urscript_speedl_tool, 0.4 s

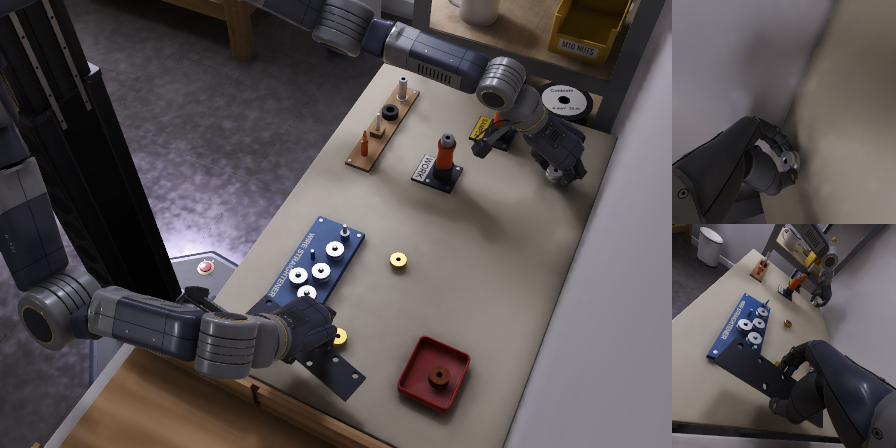R -66 911 471, 5 100 5, 67 -7 74, 40, tips 14 19 124, 23 74 125, 6 74 125, -10 43 56, -22 42 51. L 393 958 848, 29 91 31, -74 0 68, 25, tips 15 -26 124, 24 -65 125, 6 -66 125, -10 -40 63, -21 -39 57. Base. Camera 1833, -1 80 61, 100 2 0

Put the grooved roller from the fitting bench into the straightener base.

speedl(in_tool([0.000, 0.001, 0.000, 0.00, 0.00, 0.00]), a=5) # right
rq_move(188) # right
set_thumb([0.000, 0.000, 0.000]) # right
set_index([0.000, 0.000, 0.000]) # right
set_middle([0.000, 0.000, 0.000]) # right
set_ring([0.000, 0.000, 0.000]) # right
set_little([0.000, 0.000, 0.000]) # right
speedl(in_tool([0.122, 0.035, -0.131, 0.15, 0.13, 0.49]), a=5) # left
rq_move(229) # left
set_thumb([-0.001, 0.006, 0.002]) # left
set_index([0.000, -0.004, 0.000]) # left
set_middle([0.001, -0.001, 0.002]) # left
set_ring([0.000, 0.000, -0.007]) # left
set_little([-0.001, 0.000, -0.006]) # left
set_base([0.000, 0.000, 0.000])
